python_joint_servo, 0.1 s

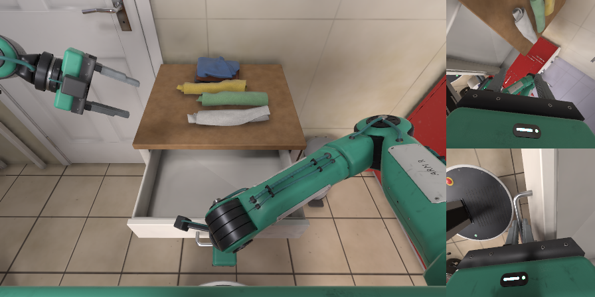R joints 72 16 -106 133 54 -86 30, 299 9 723, 13 10 -99, 99 0 13, 10. L joints 56 66 -41 119 -66 62 -102, 520 208 1011, 20 -81 -56, 45 -43 78, 64. Torso joints 521. Base. Head 0 50. Camera 132 2 1307, 64 0 -77, 0 -100 0
right.servo_j([1.259, 0.277, -1.844, 2.322, 0.946, -1.505, 0.528])
right.gripper.move(0.010)
left.servo_j([0.977, 1.154, -0.714, 2.074, -1.148, 1.084, -1.781])
left.gripper.move(0.064)
torso.move(0.521)
base.move(0.000, 0.000, 0.000)
head.move(0.000, 0.873)

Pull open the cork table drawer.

right.servo_j([1.245, 0.276, -1.843, 2.330, 0.949, -1.501, 0.546])
right.gripper.move(0.000)
